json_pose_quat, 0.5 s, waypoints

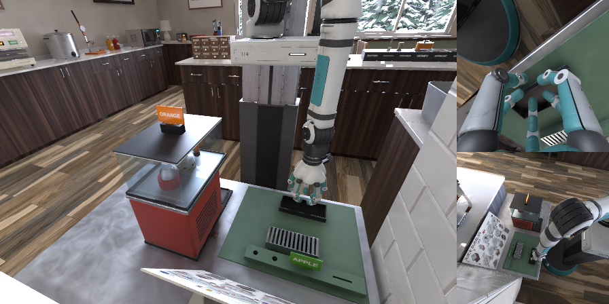R 368 231 39, 0 0 -100, 100 -2 0, 38, tips 0 -28 145, 25 -8 145, 16 21 145, -15 21 145, -24 -8 145. Base. Camera 976 197 576, -79 -32 -53, -35 93 -4
{"arm": {"position": [0.368, 0.231, 0.039], "rotation": [0.000, 0.713, 0.701, -0.002], "gripper": 0.038, "thumb": [0.000, -0.028, 0.145], "index": [0.025, -0.008, 0.145], "middle": [0.016, 0.021, 0.145], "ring": [-0.015, 0.021, 0.145], "little": [-0.024, -0.008, 0.145]}, "base": [0.000, 0.000, 0.000]}

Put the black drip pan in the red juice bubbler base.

{"arm": {"position": [0.368, 0.230, 0.026], "rotation": [0.001, 0.713, 0.701, -0.002], "gripper": 0.029, "thumb": [0.000, -0.022, 0.146], "index": [0.020, -0.006, 0.147], "middle": [0.013, 0.018, 0.147], "ring": [-0.013, 0.018, 0.147], "little": [-0.019, -0.006, 0.147]}}
